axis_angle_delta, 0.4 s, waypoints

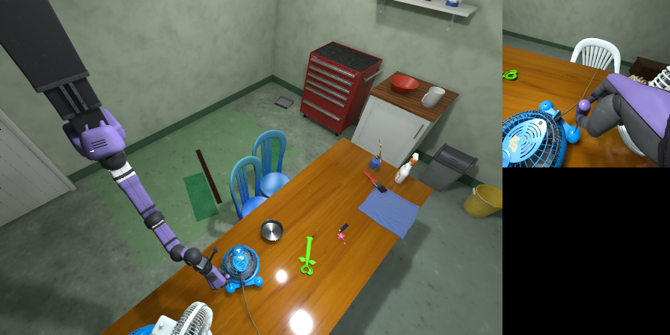R 629 106 999, 4 42 -91, 98 -20 -5, 1, tips 15 31 121, 16 63 122, 7 32 70, -8 28 64, -17 31 56. Base. Camera 967 -40 2238, -48 44 -76, 68 73 0

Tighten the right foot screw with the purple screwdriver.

position: 0.0 0.0 -0.2; rotation: 0.04 -0.01 1.00 24.3; gripper: 0.0; thumb: 0.6 3.7 -2.0; index: 0.8 -4.0 -1.9; middle: 0.0 -0.1 0.0; ring: 0.0 0.0 -0.1; little: 0.0 0.0 0.1
